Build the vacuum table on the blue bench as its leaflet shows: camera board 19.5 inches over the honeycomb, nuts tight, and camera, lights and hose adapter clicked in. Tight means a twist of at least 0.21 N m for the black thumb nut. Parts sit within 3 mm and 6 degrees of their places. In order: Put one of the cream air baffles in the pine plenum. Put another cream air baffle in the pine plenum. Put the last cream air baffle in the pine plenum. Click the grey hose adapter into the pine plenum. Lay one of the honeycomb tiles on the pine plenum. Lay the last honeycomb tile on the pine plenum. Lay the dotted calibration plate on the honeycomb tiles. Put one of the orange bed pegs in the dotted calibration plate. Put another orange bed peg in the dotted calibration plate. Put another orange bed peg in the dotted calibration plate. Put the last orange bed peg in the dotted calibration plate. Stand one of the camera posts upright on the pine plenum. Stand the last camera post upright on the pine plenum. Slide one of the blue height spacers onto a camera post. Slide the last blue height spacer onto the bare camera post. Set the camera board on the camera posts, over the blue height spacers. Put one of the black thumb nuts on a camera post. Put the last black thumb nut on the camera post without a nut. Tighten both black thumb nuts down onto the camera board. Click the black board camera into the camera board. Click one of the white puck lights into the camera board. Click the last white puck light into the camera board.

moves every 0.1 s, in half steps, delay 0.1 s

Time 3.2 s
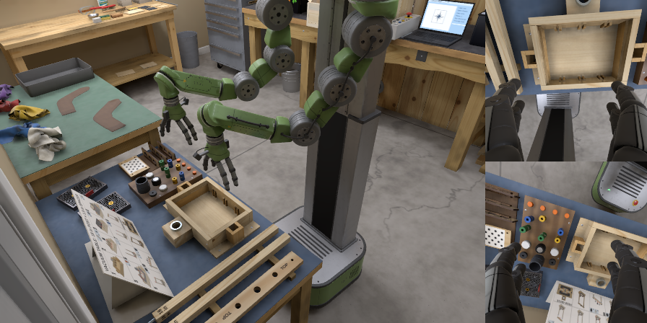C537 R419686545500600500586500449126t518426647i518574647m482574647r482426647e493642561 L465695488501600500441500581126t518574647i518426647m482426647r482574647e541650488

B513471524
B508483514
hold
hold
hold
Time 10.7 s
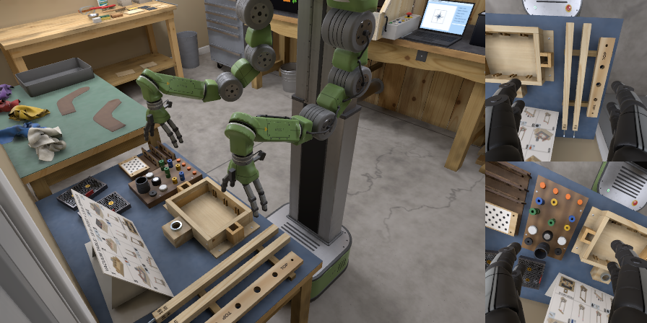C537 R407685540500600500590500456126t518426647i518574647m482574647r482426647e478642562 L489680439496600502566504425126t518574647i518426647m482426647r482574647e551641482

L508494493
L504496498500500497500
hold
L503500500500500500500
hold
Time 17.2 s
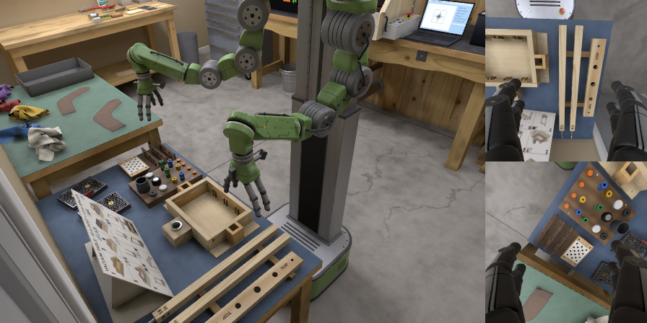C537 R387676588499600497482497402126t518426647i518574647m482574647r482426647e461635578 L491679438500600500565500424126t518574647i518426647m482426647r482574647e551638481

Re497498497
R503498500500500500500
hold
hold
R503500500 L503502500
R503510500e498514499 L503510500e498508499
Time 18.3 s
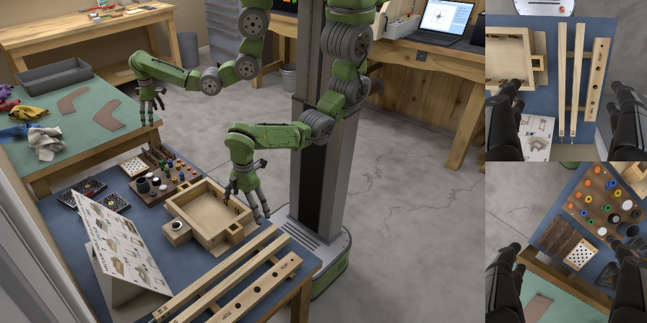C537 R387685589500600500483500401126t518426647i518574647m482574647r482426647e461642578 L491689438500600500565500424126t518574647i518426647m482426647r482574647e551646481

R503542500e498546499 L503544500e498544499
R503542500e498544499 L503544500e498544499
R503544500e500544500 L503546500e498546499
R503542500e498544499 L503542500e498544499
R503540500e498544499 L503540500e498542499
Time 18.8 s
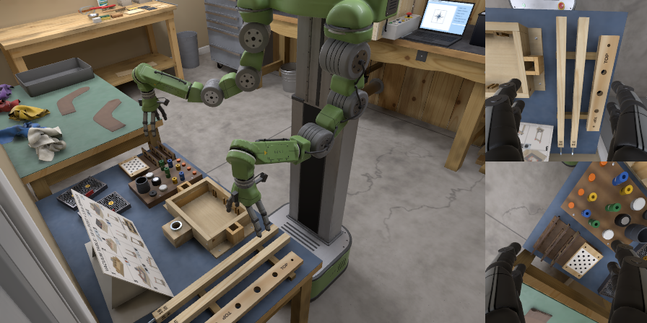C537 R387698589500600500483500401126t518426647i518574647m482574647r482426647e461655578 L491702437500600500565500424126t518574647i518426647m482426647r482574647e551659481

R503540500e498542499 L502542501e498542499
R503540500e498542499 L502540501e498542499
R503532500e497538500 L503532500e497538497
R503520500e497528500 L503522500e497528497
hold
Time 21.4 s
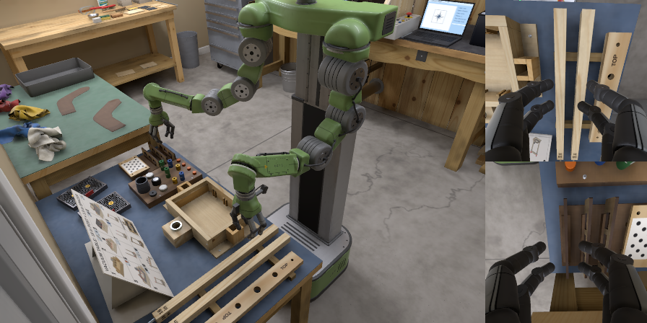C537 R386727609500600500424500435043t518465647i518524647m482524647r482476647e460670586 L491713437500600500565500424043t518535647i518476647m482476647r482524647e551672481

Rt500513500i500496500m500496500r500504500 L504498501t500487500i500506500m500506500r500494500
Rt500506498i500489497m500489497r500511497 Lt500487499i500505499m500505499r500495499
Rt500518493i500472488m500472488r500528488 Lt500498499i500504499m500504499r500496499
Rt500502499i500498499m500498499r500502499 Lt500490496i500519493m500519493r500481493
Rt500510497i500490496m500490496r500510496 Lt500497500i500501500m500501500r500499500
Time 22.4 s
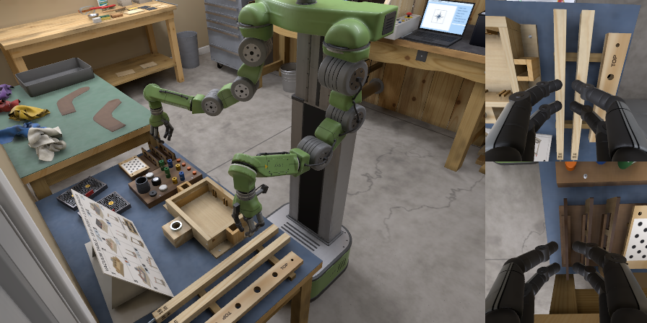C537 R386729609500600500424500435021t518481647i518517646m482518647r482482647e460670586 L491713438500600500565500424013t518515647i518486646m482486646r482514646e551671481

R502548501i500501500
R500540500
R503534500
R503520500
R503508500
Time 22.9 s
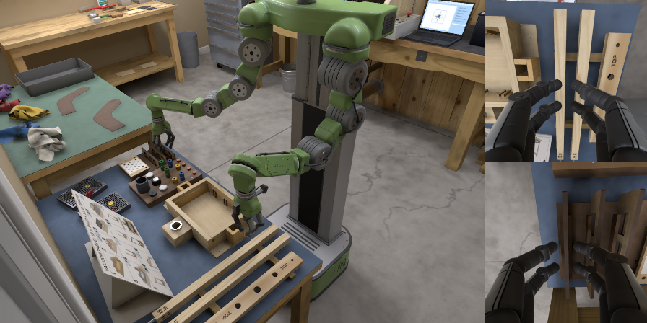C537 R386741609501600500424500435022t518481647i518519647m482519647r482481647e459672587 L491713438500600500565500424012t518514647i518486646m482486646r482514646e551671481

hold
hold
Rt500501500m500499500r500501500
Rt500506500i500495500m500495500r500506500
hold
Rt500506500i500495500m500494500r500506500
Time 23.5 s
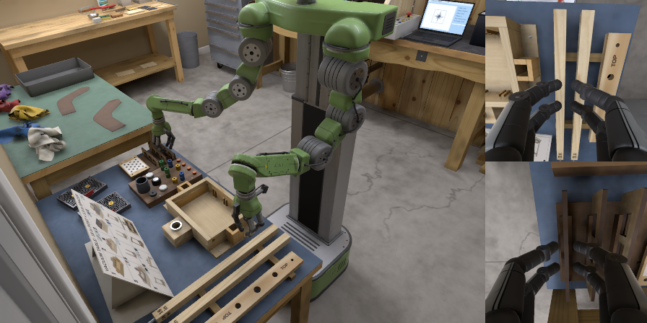C537 R386741609500600500424500435017t518484647i518517647m482517647r482483647e459673587 L491713438500600500565500424012t518514647i518486646m482486646r482514646e551671481

Rt500506500i500495500m500494500r500506500
Rt500506500i500495500m500494500r500506500
Rt500506500i500495500m500494500r500506500
Rt500506500i500495500m500494500r500506500
Rt500502499i500498499m500497499r500503499
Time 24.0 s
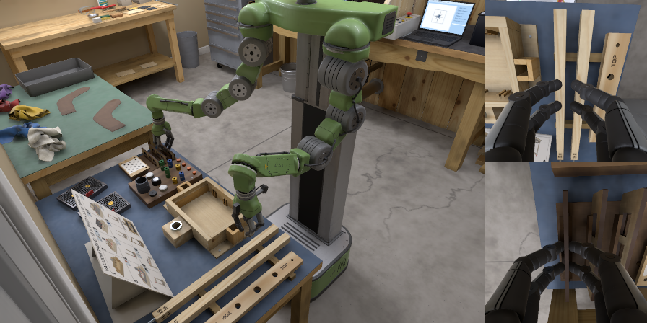C537 R386741609500600500424500435004t518491647i518511647m482510648r482491647e459673587 L491713438500600500565500424012t518514647i518486646m482486646r482514646e551671481

Rt500509495i500488494m500486493r500513493
Rt500515491i500478488m500477487r500522487
Rt500519489i500474485m500473484r500526484
Ri500475487r500525486
R503482500t500517491
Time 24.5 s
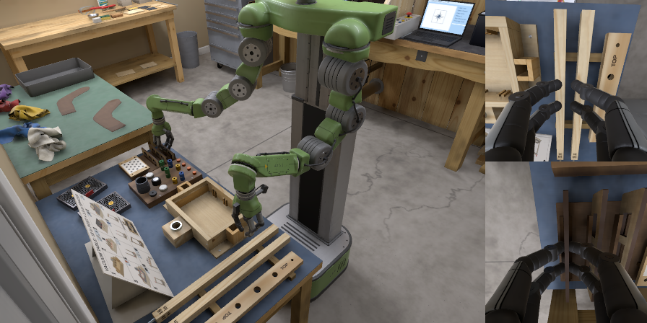C537 R386742609500600500424500435000t518493646i518509646m482509647r482493646e459673587 L491713438500600500565500424012t518514647i518486646m482486646r482514646e551671481

R503460500e501502498
R501432498
R504408495500498500500
R512404469499490502500
R527420432495480503500
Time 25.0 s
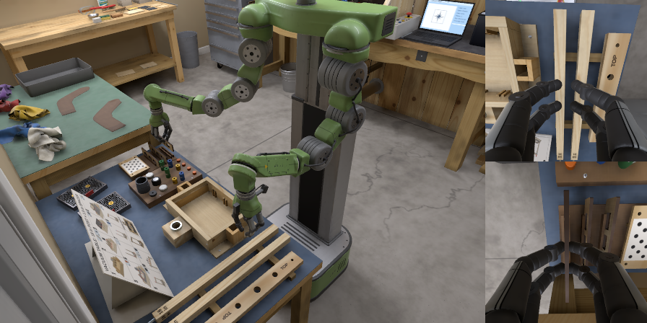C537 R386725608499600500425499434000t518493646i518509646m482509646r482493646e460672586 L491713438500600500565500424012t518514647i518486646m482486646r482514646e551672481

R537448399493472505500
R544478381492466504500
R543496376489464504500
R537500374489464504500
R527500370489466504500
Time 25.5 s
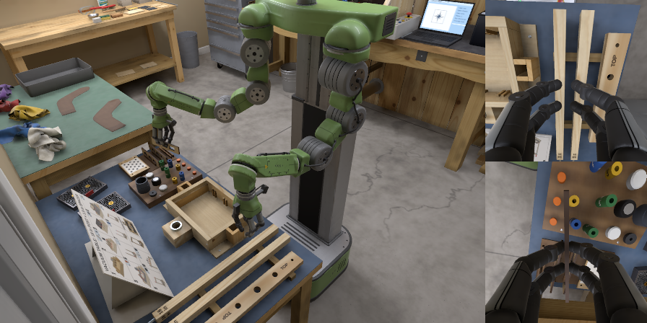C537 R396716579494600493447491416000t518493646i518509646m482509646r482493646e472674576 L491713437500600500565500424012t518514647i518486646m482486646r482514646e551672481

R518500369488466503500e515510468
R517500367489468501500e504508470
R518500366490468502500e501506467 Le498500499
R524498368489470501500
R533498370489472501500
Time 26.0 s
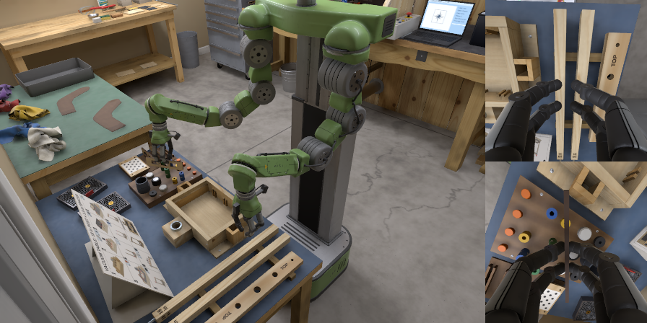C537 R401717543495598483475483405000t518493646i518509646m482509646r482493646e477677567 L491713438500600500565500424012t518514647i518486646m482486646r482514646e551672481

R543498373489472501500
R551498376490472500500
R558498380490474500500
R569498386490474500500
R582500394490474500500
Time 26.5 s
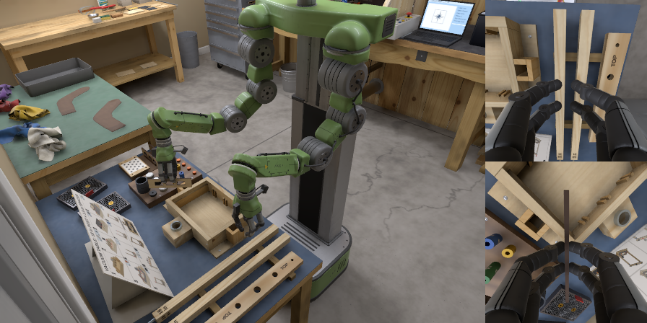C537 R414717509500597475499475403000t518493646i518509646m482509646r482493646e480677559 L491713438500600500565500424012t518514647i518486646m482486646r482514646e551672481

R593500403490474500500
R605498417490474500500
R613498429490472497500
R621502446491472495500
R623506458491474495500
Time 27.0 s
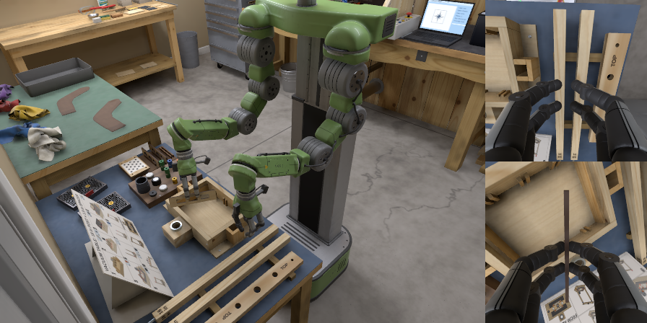C537 R441717486508595469522468408000t518493646i518509646m482509646r482493646e489678556 L491713437500600500565500424012t518514647i518486646m482486646r482514646e551672481

R602526472493478497500
R571554482494484498500
R540562491495490496500
R517552498497496497500
R502532501
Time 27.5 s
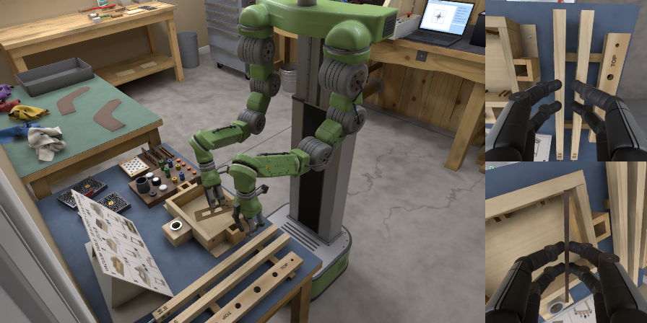C537 R461727480514593466535463414000t518493646i518509646m482509646r482493646e499683561 L491713437500600500565500424012t518514647i518486646m482486646r482514646e551672481

R500512503
hold
hold
R500498500500498500500
R497500500500486500500
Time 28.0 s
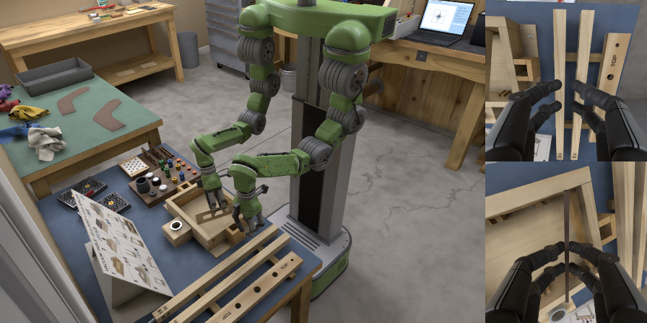C537 R461730480515593466535463414000t518493646i518509646m482509646r482493646e499684562 L491713437500600500565500424012t518514647i518486646m482486646r482514646e551672481

R496500502501472498500
R496502502501468498500
R496502499500468500500
R497504500500472500500
R499504502500478500500
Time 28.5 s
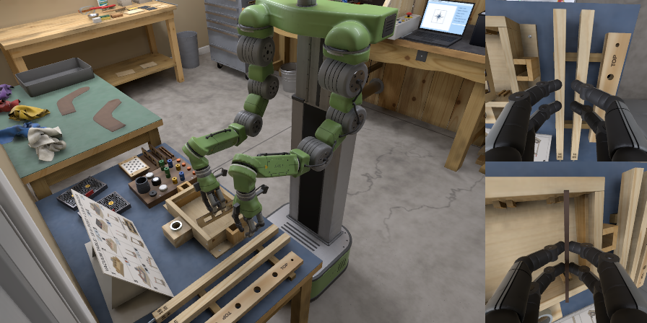C537 R460731480523593471556463426000t518493646i518509646m482509646r482493646e495683557 L491713437500600500565500424012t518514647i518486646m482486646r482514646e551672481

R500504500500486500500
R502506501
R502506501
R500506503
hold
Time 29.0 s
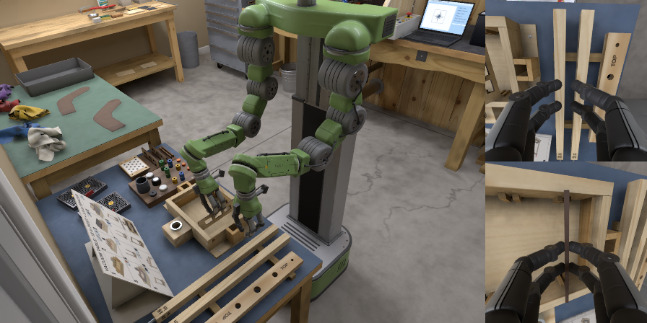C537 R460733480526593473562463431000t518493646i518509646m482509646r482493646e494683555 L491713437500600500565500424012t518514647i518486646m482486646r482514646e551672481

R499500504
R498500506
R498500506
R499498504505500504500
R502498501511500509500
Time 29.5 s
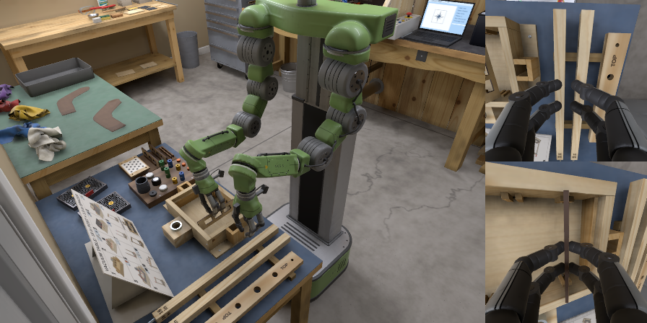C537 R459733481526593473562463430000t518493646i518509646m482509646r482493646e494683556 L491713437500600500565500424012t518514647i518486646m482486646r482514646e551672481

R507498495517500514500
R508498493521500519500
R509498492522500520500
R509500492522500518500
R509500492519500515500
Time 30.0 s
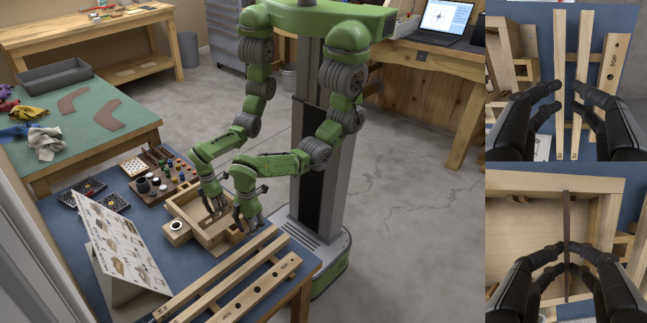C537 R461733479511599490566485426000t518493646i518509646m482508646r482492646e494681551 L491713437500600500565500424012t518514647i518486646m482486646r482514646e551672481

R508502493516500513500
R508502493511500509500
R507502495507500508500
R504502498503500505500
hold
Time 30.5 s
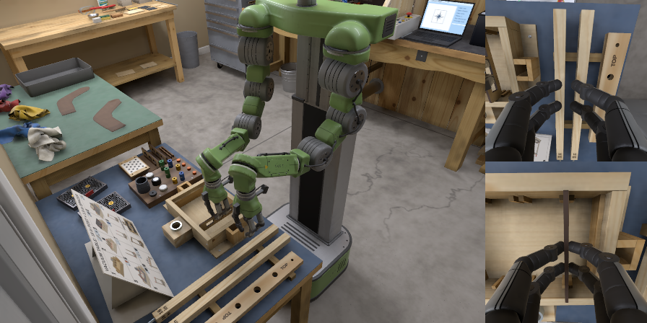C537 R462734478501600501566500425000t518493646i518509646m482508646r482492646e495680546 L491713437500600500565500424012t518514647i518486646m482486646r482514646e551672481

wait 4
R500500503
hold
hold
hold
R502516501
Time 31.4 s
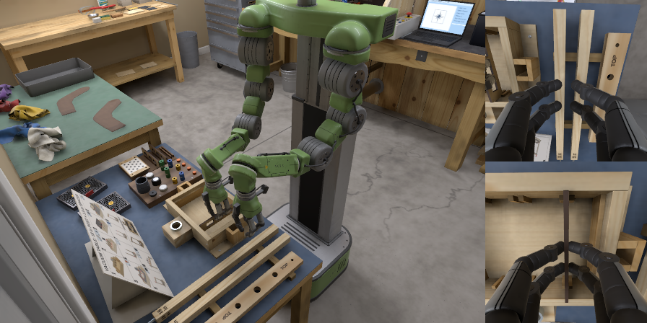C537 R462734478501600501566500425000t518493646i518509646m482508646r482492646e495680546 L491713437500600500565500424012t518514647i518486646m482486646r482514646e551672481

R502530501
R502530501
R502522501
R502510501
R500502503
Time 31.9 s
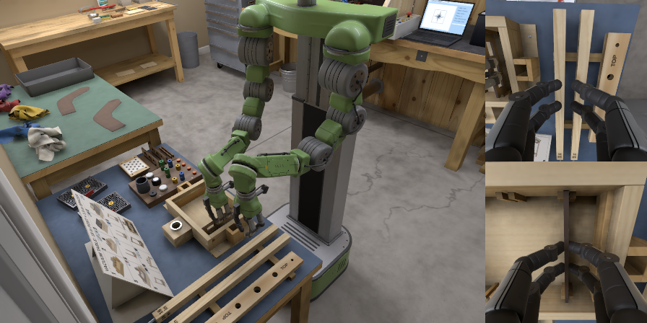C537 R462741478501600502566500425000t518493646i518509646m482508646r482492646e495681546 L491713437500600500565500424012t518514647i518486646m482486646r482514646e551672481

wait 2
Rt500509496i500487494m500487494r500513494
Rt499500500i500499500m500499500r500501500
Rt500499500i500501500m500501500r500499500
Rt500498500i500501500m500501500r500498500
Rt500498499i500501499m500501499
Rt500497500i500502500m500502500r500498500
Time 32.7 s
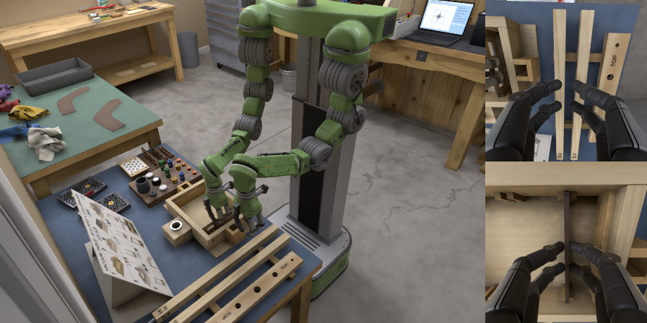C537 R462741478501600501566500425005t518491647i518512647m482511647r482490647e495681546 L491713437500600500565500424012t518514647i518486646m482486646r482514646e551672481

Rt500491500i500509500m500508500r500491500
Ri500510500m500510500
Rt500493500i500507500m500506500
Ri500501500
hold
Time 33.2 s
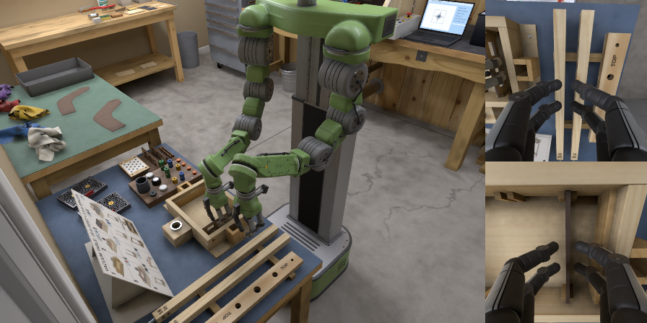C537 R462741478501600501566500425023t518481647i518521646m482519647r482482647e495681546 L491713437500600500565500424012t518514647i518486646m482486646r482514646e551672481

hold
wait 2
R502474501
R499446502
R489418507500504500500
R472408519501512498500
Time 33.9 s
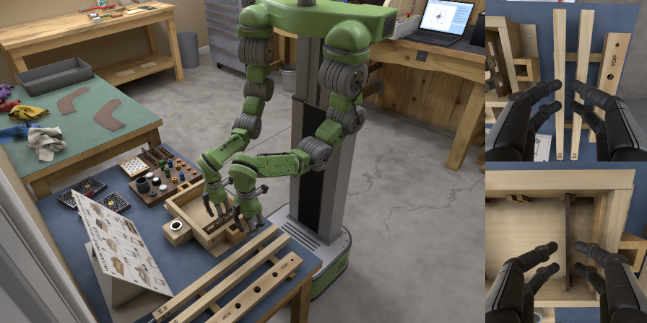C537 R462733478501600501566500425022t518481647i518519646m482519647r482481647e495680546 L491713437500600500565500424012t518514647i518486646m482486646r482514646e551672481

R437434540501524498500
R408470560500534500500
R397492574500538500500
R399498581502538501500
R407498587502536501500
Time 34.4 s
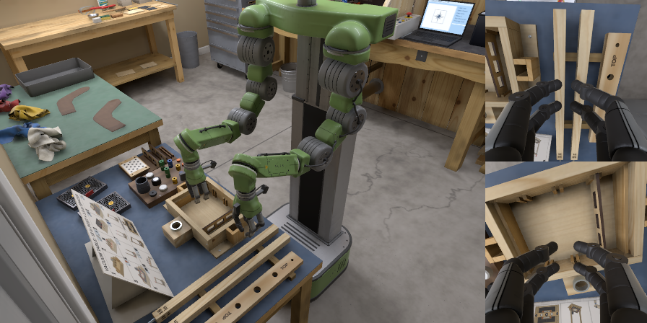C537 R441721492502600500543499410022t518481647i518519646m482519647r482481647e489675549 L491713437500600500565500424012t518514647i518486646m482486646r482514646e551672481

R412498594502536501500e476504524
R420500600502536501500e476506527
R426500605502534501500e479504529
R432498610500534503500e483502530
R438498612500536503500e483502530
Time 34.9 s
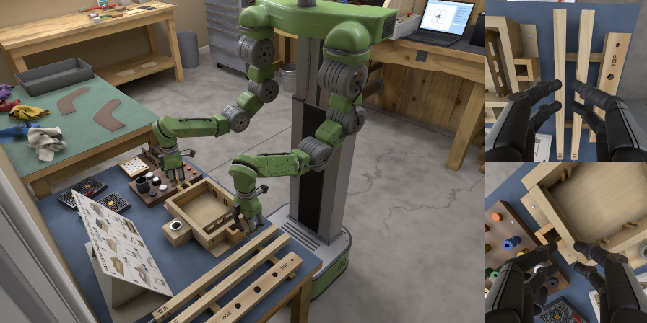C537 R418721518502600500511499401022t518481647i518519646m482519647r482481647e482675556 L491713437500600500565500424012t518514647i518486646m482486646r482514646e551672481

R446500615502536501500e482500529
R450500619502536501500e481502531 Le498498499
R452498620503536503500
R452498618503538503500
R449498615502540501500
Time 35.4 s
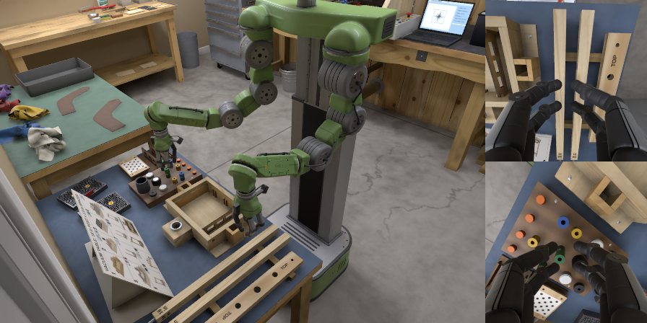C537 R403721550501600499477499403022t518481647i518519646m482519647r482481647e477675565 L491713438500600500565500424012t518514647i518486646m482486646r482514646e551672481

R446500615502540501500
R444498617503540503500
R443498616503542503500
R444498614502542501500
R447498611502540501500
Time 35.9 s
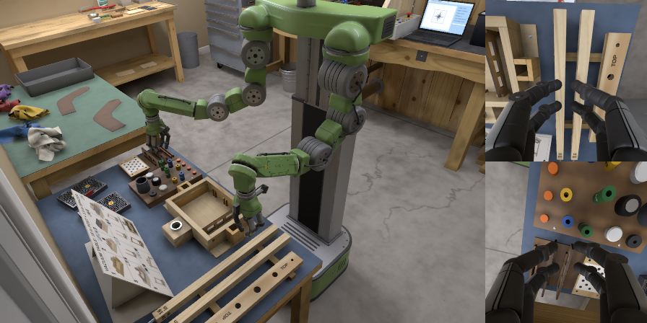C537 R388722582501600499442500419022t518481647i518519646m482519647r482481647e465671574 L491713438500600500565500424012t518514647i518486646m482486646r482514646e551672481

R452502598503534503500
R463508578502528504500
R481518546502516504500
R495526516503506503500
R502520501
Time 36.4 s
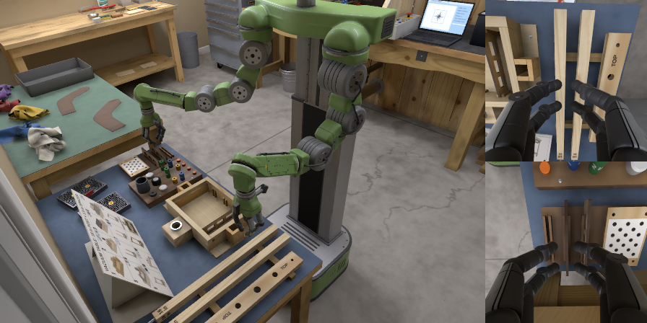C537 R378725602501600499424500435022t518481647i518519646m482519647r482481647e453664584 L491713438500600500565500424012t518514647i518486646m482486646r482514646e551672481

hold
R501498498
hold
hold
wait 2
R503496497
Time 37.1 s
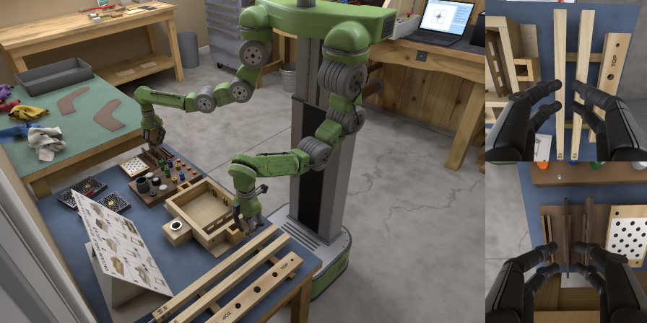C537 R378727602500600500424500435022t518481647i518519646m482519647r482481647e453665584 L491713438500600500565500424012t518514647i518486646m482486646r482514646e551672481

hold
hold
hold
R502520501e497492503
R500540503
R500548503
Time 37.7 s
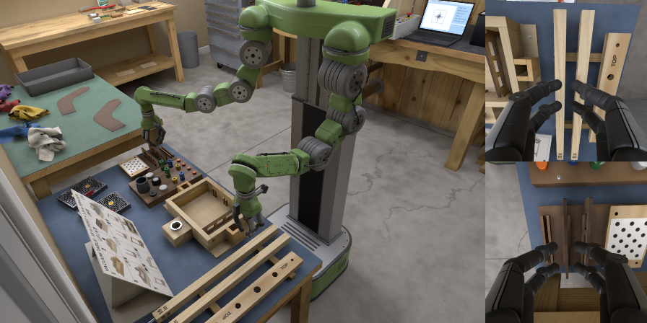C537 R378729602500600500424500435022t518481647i518519646m482519647r482481647e453665584 L491713438500600500565500424012t518514647i518486646m482486646r482514646e551672481

R502546501
R502538501
R503530500
R503516500
R503502500499500502500
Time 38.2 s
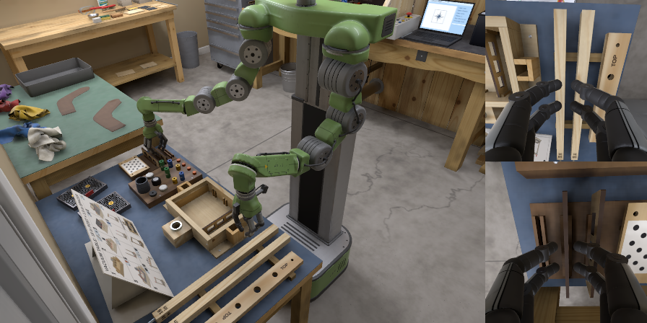C537 R377741602501600500424501435022t518481647i518519646m482519647r482481647e451666585 L491713438500600500565500424012t518514647i518486646m482486646r482514646e551672481

hold
R503498500
Rt500503500i500498500m500497500r500503500
Rt500505500i500496500m500495500r500505500
Ri500495500m500495500r500505500
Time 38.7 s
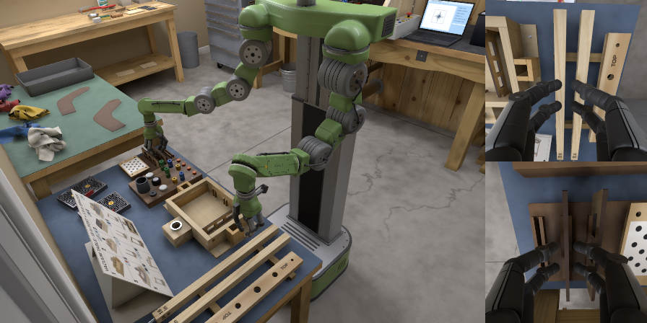C537 R377741602500600500424500435021t518481646i518519646m482519647r482482647e452666585 L491713438500600500565500424012t518514647i518486646m482486646r482514646e551672481

Rt500505500i500495500m500495500r500505500
Rt500505500i500495500m500495500r500505500
Rt500505500i500495500m500495500r500505500
Rt500505500i500495500m500495500r500505500
Rt500505500i500495500m500495500r500506500
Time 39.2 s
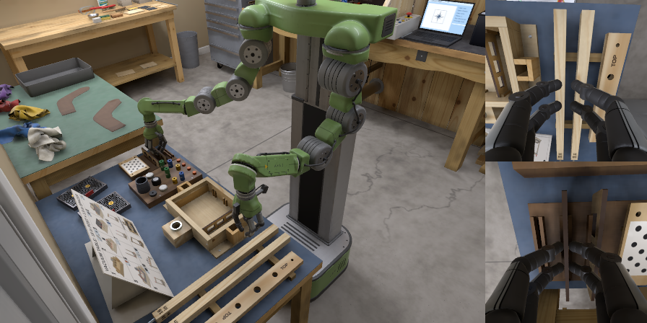C537 R377741602500600500424500435005t518490647i518511647m482511647r482490647e452666585 L491713438500600500565500424012t518514647i518486646m482486646r482514646e551672481

Rt501500500i500499500m500499500r500503500
Rt500506497i500490496m500489495r500510495
Rt500513493i500481490m500480489r500519489
Rt500518490i500474485m500473484r500526484
R502494501m500474486r500525486
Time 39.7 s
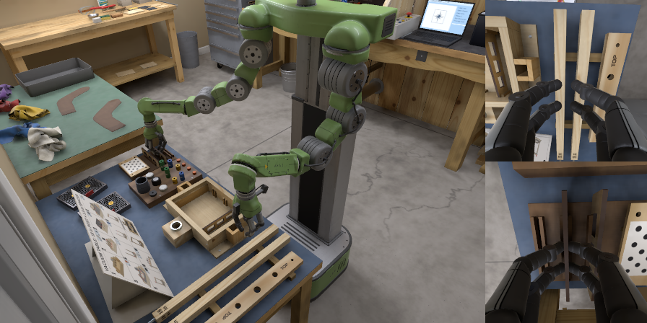C537 R377741602500600500424500435001t518492646i518509646m482509646r482492646e452666585 L491713438500600500565500424012t518514647i518486646m482486646r482514646e551672481

R503476500m500475486
R503454500i500476487
R504430498
R506412492500498500500
R521410468499488502500
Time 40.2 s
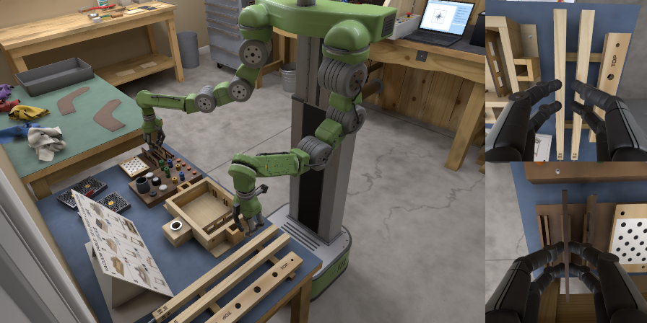C537 R378730602499600500424500435000t519493646i518509646m482509646r482493646e453665584 L491713438500600500565500424012t518514647i518486646m482486646r482514646e551672481

R539422439495478503500
R553452415492472504500
R561482398492466504500
R565498390491462505500
R562500391489462504500
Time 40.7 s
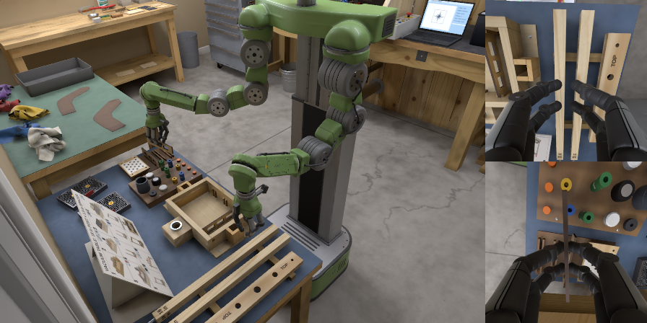C537 R389716581495600495442493419000t519493646i518509646m482509646r482493646e466667577 L491713438500600500565500424012t518514647i518486646m482486646r482514646e551672481

R550500386488462503500
R537500381488462503500
R526500378488462503500
R524500378487462500500
R529500377487464500500
